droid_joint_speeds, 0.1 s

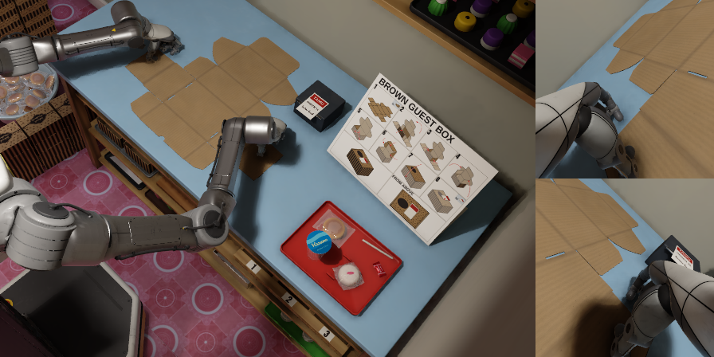R joints 45 27 -42 65 35 -55 24, 790 -207 804, -4 -1 -100, 97 24 -4, 27, tips 15 20 122, 17 81 122, 7 47 81, -11 43 72. L joints 45 30 -37 60 44 -52 10, 801 280 804, -4 1 -100, -96 28 4, 28, tips 15 -20 122, 17 -81 122, 7 -47 81, -11 -43 72. Torso joints 772. Base. Camera 14 -765 2213, 42 29 -86, 67 -73 8

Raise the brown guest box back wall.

[-0.06, 0.05, 0.02, 0.16, -0.03, -0.07, 0.05, 0.74, 0.002, -0.001, 0.009, 0.000, 0.000, 0.000, 0.000, 0.000, 0.000, 0.000, 0.000, 0.000, -0.07, 0.06, 0.02, 0.18, -0.05, -0.08, 0.08, 0.73, 0.000, 0.000, 0.000, 0.000, 0.000, 0.000, 0.000, 0.000, 0.000, 0.000, 0.000, 0.000, 0.000, 0.000, 0.000, 0.00]
